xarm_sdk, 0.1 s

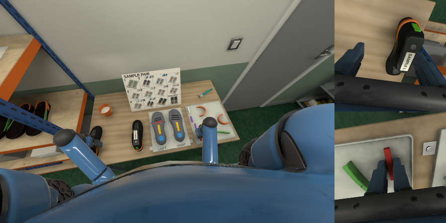R 322 -296 20, 0 0 -100, -5 100 0, 17. L 342 401 142, 9 6 -99, -1 100 6, 94. Base. Head -10 60. Camera 96 -12 852, 49 -9 -87, -18 -98 0
right.set_servo_cartesian([321.7, -295.5, 20.0, 179.9, -0.1, -177.2])
right.set_gripper_position(150)
left.set_servo_cartesian([342.3, 401.3, 142.2, 176.3, 5.1, -180.0])
left.set_gripper_position(850)
base.move(0.0, 0.0, 0.0)
head.move(-10.2, 60.1)

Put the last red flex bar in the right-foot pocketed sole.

right.set_servo_cartesian([321.6, -295.4, 19.8, 179.9, 0.0, -177.2])
right.set_gripper_position(0)
base.move(-0.1, 0.2, 0.0)
head.move(-10.3, 60.0)
